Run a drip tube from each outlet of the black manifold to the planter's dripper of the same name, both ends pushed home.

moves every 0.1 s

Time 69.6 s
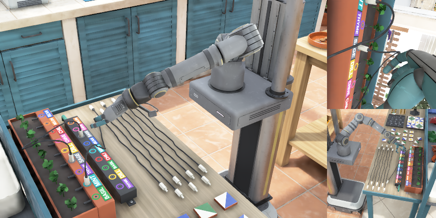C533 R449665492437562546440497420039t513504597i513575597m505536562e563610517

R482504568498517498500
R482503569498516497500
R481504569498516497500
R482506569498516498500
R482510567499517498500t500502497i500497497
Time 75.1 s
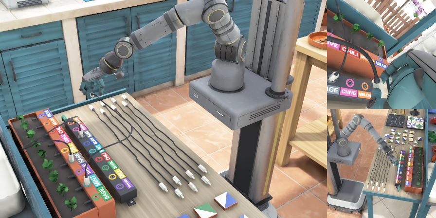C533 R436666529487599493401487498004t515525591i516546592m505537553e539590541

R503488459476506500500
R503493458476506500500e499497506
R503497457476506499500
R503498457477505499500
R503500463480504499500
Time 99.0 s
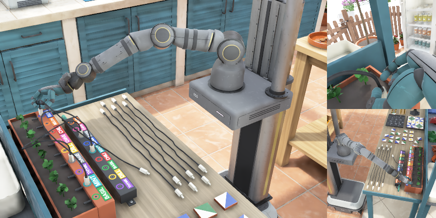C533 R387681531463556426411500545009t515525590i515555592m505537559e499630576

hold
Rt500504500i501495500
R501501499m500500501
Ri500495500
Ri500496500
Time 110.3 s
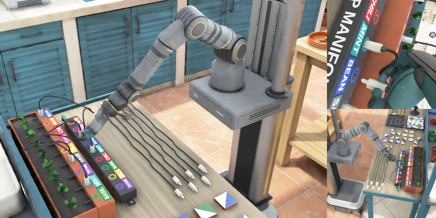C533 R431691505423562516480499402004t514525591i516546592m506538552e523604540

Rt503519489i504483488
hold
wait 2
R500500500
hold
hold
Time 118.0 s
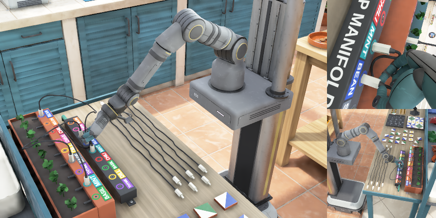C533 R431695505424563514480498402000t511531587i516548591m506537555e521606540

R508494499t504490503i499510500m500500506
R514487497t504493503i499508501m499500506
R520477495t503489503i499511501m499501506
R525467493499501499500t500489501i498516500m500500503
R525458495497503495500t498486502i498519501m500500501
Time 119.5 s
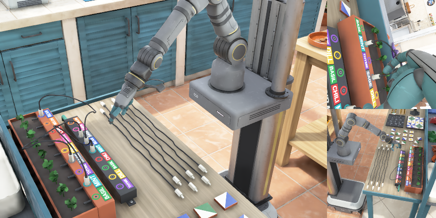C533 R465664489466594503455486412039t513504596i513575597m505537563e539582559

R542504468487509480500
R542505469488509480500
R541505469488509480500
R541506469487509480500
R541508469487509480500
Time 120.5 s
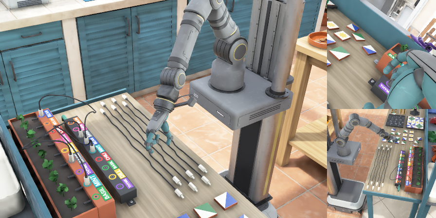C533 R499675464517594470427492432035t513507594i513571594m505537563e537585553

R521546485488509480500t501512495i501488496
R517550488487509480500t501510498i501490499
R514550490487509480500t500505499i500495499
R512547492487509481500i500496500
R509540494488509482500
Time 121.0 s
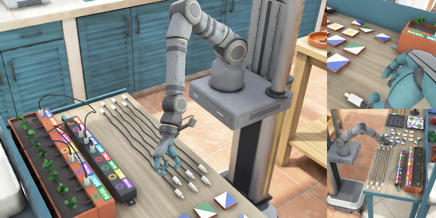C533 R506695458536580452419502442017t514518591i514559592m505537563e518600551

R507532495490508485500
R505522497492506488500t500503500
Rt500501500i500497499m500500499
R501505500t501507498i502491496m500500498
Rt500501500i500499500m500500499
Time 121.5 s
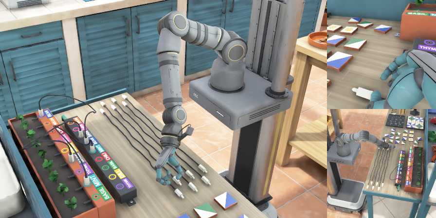C533 R508702457542571443416508447011t514522590i515553590m505536561e509612554

Ri500503501m500500501
Rt500498501i499505502m500500501
R500500500
R502503497
R504507494
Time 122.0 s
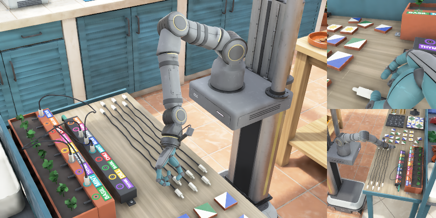C533 R508702456542570443416508447014t514521591i514558592m505536562e509613554

R507510491500499500500
R508513490
R508516490
R507517491
R505515494
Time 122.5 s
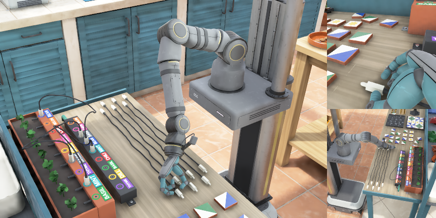C533 R511708452543571444416508446014t514521591i514558592m505536562e508617549

R502510497t500503500i500497500
R500506500t501505500i501495500
R500504501
R501504501t500499500i500495501
Ri500496501
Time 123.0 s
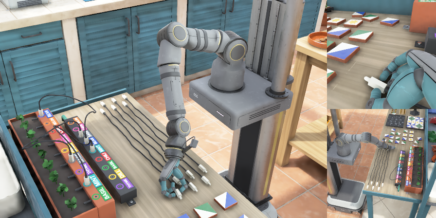C533 R511710452542571443416507446009t515523591i515552591m505536562e508620548

Ri500496501
Ri500495500
hold
Ri500496501
R501500501i500500501
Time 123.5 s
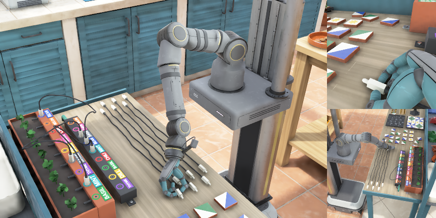C533 R511710452542571443416507446008t514521591i516547591m505536562e508620547

R501497501t501506498i501496498m500500499
R501490501501499501500t501513495i501491494m500500497
R499481500503497505500t502518492i503486490
R496472499505495510500t501511495i502491494m500500497
R493467497507493514500t501511495i502490495m500500497
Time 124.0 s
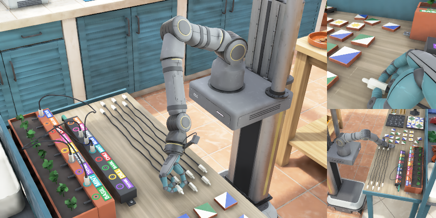C533 R511704452540575447418504444004t514525590i516546590m505537559e511614547

R489463496508491517500
R486462495509490518500t501509496i501491496m500500497
R483461494509490519500t501506497i501493496
R482462493510490520500m500500498
R482462493510490520500m500500498
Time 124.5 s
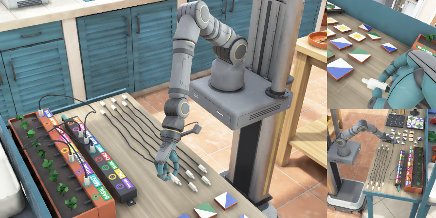C533 R504690450525589462427492433004t514525591i516546591m505537555e525599543

R482463493510489520500m500500498
R482463493510489520500
R481463493510490520500t502507497i502492496m500501499
R481463493510490520500m500501499
R480464493510490520500t502509496i502490495
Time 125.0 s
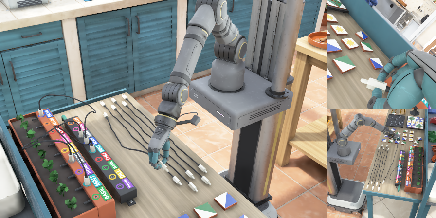C533 R496676447503597478441484421004t514525591i518546591m505538553e538592539

R478466492509490520500t502508496i500491495
R475470491509490520500t501507497i500493496
R472474489510489520500
R468479488510489520500t501508496i501492495
R466485487510489520500t502509495i502491494
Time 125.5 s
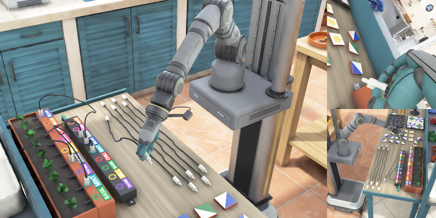C533 R485665443478597490459481411004t514525591i516546591m505538553e542593535

R464490487509490520500t502511494i502489493
R463494487509490520500t502513493i503488492
R463496487509490520500t502514492i503487491
R462497487510490521500t502516491i503485490
R462498487510490521500
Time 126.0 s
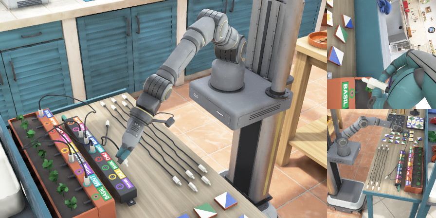C533 R470662438453588498477485404004t514526591i516546591m505538553e538602529

R463500486510489521500
R464502486509489520500
R465508487509489519500
R468515489509490519500
R474524491508491518500
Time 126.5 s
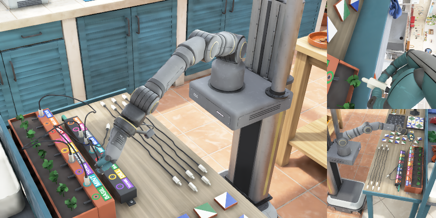C533 R455665433431572500494495400004t514526591i516546591m505538553e531617523

R482531494507492516500
R489534496505494512500
R495533499t502512494i503488493
R497529500t501507497i502492496m500500499
R499523501t501506497i502493496
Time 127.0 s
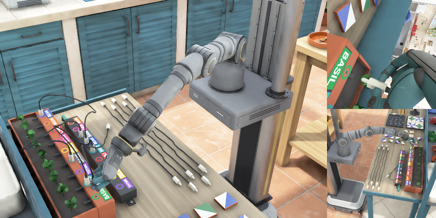C533 R451676431422563499501500400004t514526591i516546591m505538553e530629520

R499515501i501493496
R500508501
hold
hold
hold
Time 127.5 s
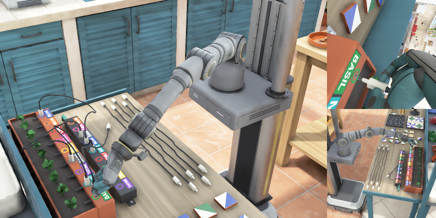C533 R451681431422563499501500400004t514525591i516546591m505538552e530631520

hold
hold
hold
R500503500502500500500
R501506499504500500500
R501508499
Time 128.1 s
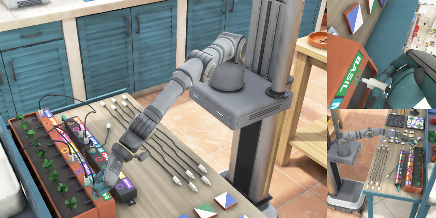C533 R451682431422563501501503400004t515525591i516546591m505538552e529633520

R500506500
R500506501
R500506501
R500508501
R499508502
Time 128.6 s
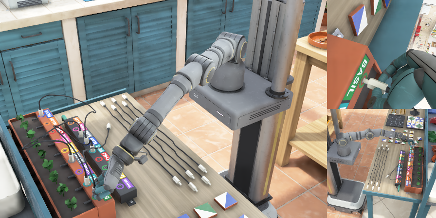C533 R451684431422563501501504400004t514526591i516546591m505538552e529636520

R499509502t501507496i502492495m500500501
R499511503t502509496i502490494
Rt502510495i502489493
Rt503511495i501487492
Rt503513494i502485490
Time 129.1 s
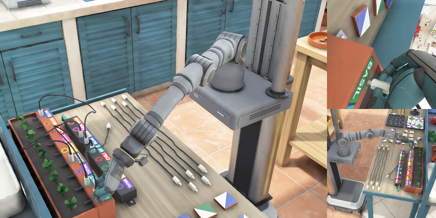C533 R452686431422562501501503400004t513526590i516547591m505538553e529637519

Rt503515493i503484489
hold
hold
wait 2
Rt502508497i502491495
R499502502t499500500i500499500
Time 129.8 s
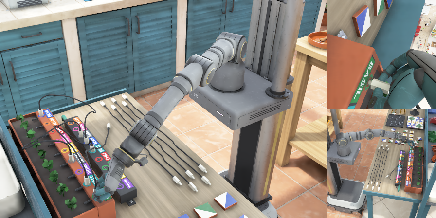C533 R451686431422563501501503400004t514526590i517547592m505538553e529637519

R499502502t500499500i500501500
R499500502t500498500i498501500
R498494501499500500500t500497500i499502500
R499487501498501500500t500496500i499502500
R499483501497502500500i499503499
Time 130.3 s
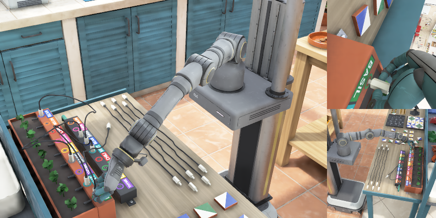C533 R451685431422563501501503400008t513523590i516550592m505538553e529636519

R500483501497502500500t501499500i499504499m500499502
R499486501498502500500t501502500i499504500m500499505
Rt501503500
R499495501t501502500m500500505
Rm500500505
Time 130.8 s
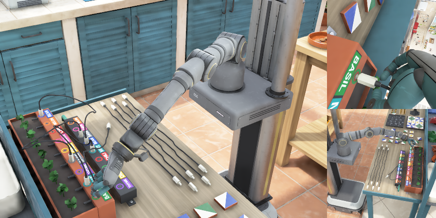C533 R451681431422563501499501400009t514524590i515554592m505537558e530632519

hold
Rm500500503
hold
hold
R500500501t500505500i500495500
R501500501
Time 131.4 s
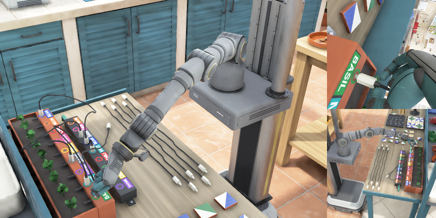C533 R451681431422563502498501400006t514526590i515552592m505536562e530632519

Ri500495500
R500501501i500496500
R500503501
R500505501t500499500
R499506501t501502498i501495497m500500499
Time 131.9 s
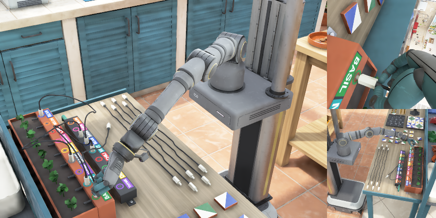C533 R451681431422563501499500400001t513528590i515548592m505536562e531632519

R499508501t502509495i502489493m500500498
R498510501t504516492i504483489m500500497
R497513502t504516492i503483489m500500497
R497515503
R497517503t505515493m500500497
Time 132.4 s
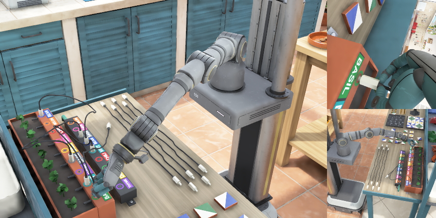C533 R451682431422562500499499400000t511530588i515547592m505537558e530634519

R497518503t505513494i503485490
R497520503t505512495i503486491m500500497
Rt506510497i503487492
Rm500500498
Rm500500498
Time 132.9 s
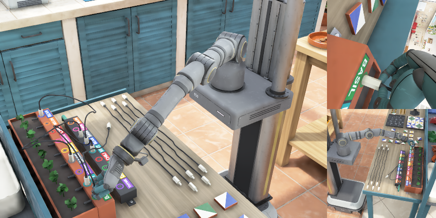C533 R451684431422562500499499400000t508530587i515547592m505537555e530636519

hold
hold
Rm500501499
hold
R498509502t507509498i502489493m500501500
R499503501t507502501i501497497m500499504
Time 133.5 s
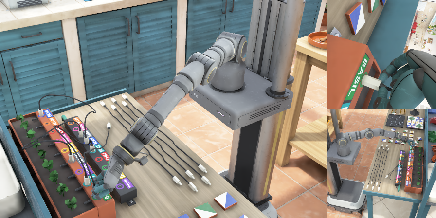C533 R451684431422562500499499400000t509530587i516547592m505538553e530635519

R504497500t506494504i499507499m500500505
R511492500t505491503i498510500m500498507
R521482500t505494503i498507500m500500506
R529470500t504491501i498508500
R535458504499502500500t500489501i498511500
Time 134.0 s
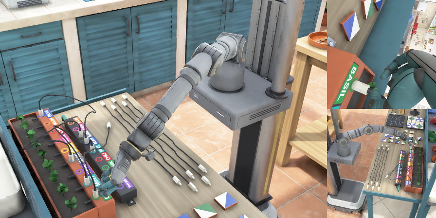C533 R458678431422563501499500400014t515521591i514558592m505536562e535626518

R537450512499507500500t498486502i498515502
R530454527499512499500t498486506i499515506
R516466546499517499500t499490505
R501481562499521498500
R491492571499523498500
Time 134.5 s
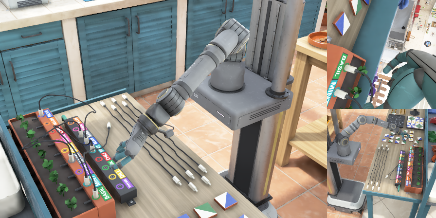C533 R466664445424564514480499402039t513504596i513575597m505537562e553607519

R486499573499524498500
R484502574499524499500
R483504574499524499500
R483504574499524499500
R483504574499525499500
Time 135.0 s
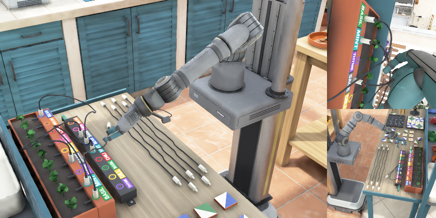C533 R460665475434566536450498413039t513504597i513575598m505537562e563603521

R483504573499525498500
R483504573500524498500
R482504573500524498500
R482505573499524499500
R482507573499524499500
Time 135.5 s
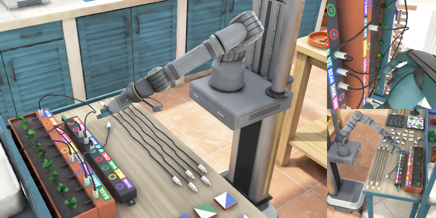C533 R454667505451568555424498435039t513504597i513575598m505537562e564602522

R483513572499524499500t500504495i500494494
R484521569499524499500t500511494i500489494
R485534562499524498500t501511495i501489495
R487547552499523498500t501511497i501490498
R489555541499523498500t501505499i501495500
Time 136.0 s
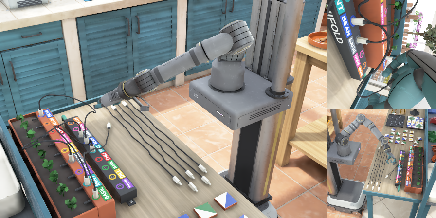C533 R449679531473570567407499463020t514516591i514561591m505537562e556608519

R491558532499522499500t500502500i501495500
R493553524499521499500
R495545518499518499500i500498500
R496531512499513499500t500502500
R498517507
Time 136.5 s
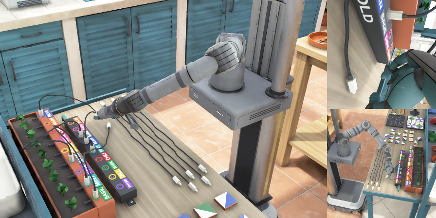C533 R447698539492571570401500488017t514518591i514558592m505537562e546623514

R499507503t500504498i501495498m500500499e496508499
R500502501500501500500t500502500i500499500m500500501e500504499
Rt501504499i501496499m500500499e501503499
Rt500500501i499502501m500500501
hold
R499500501
